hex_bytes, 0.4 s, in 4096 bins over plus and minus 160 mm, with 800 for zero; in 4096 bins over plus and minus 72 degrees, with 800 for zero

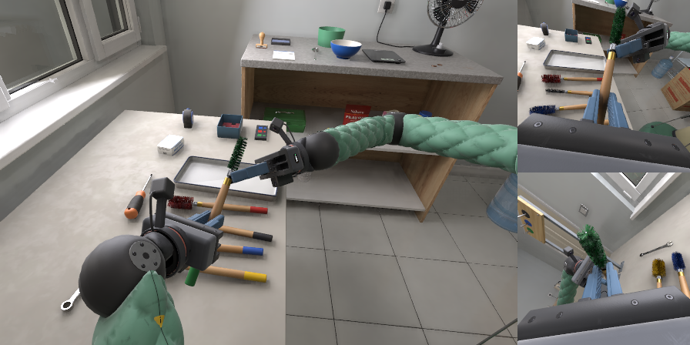R -29 334 439, -86 0 -51, -39 64 66, 11. L -68 378 366, 34 42 84, 93 0 -37, 16. Camera 577, 3 59 81, 100 -4 0

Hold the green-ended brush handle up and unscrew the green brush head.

819858803B0B819579FFF8038008067FF800800FFF
